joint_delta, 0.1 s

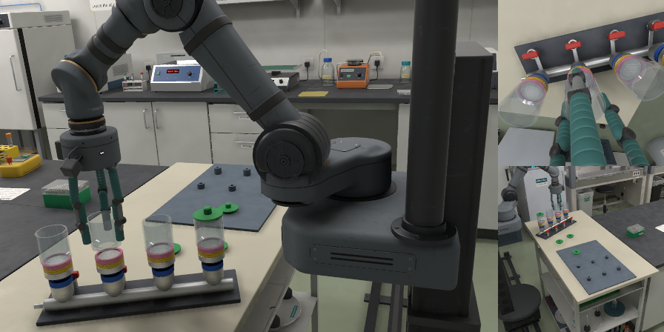R joints -60 60 29 99 -16 61 18, 516 137 171, 1 0 -100, -57 -82 0, 55. Torso joints 769. Base. Camera -38 846 564, 32 -90 -31, -95 -31 -6

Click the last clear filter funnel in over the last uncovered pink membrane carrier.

R497504504505503489503493 B500500500
